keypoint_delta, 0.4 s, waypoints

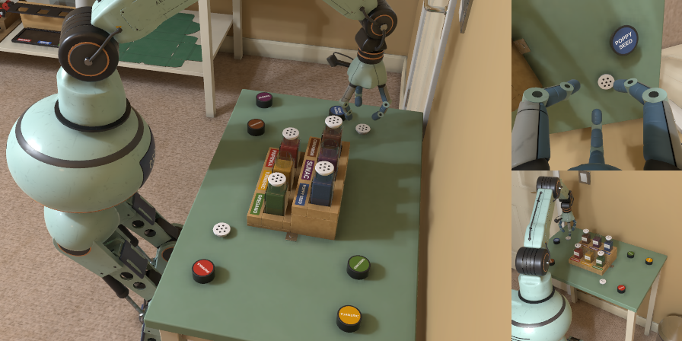R 260 876 1191, -2 100 0, 85 1 53, 57, tips 0 -36 146, 32 18 146, -31 18 146. Base. Camera 954, 0 67 74, 100 0 0

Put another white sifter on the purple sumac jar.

R517525514503501499501500501t500500500i500500500m500500500
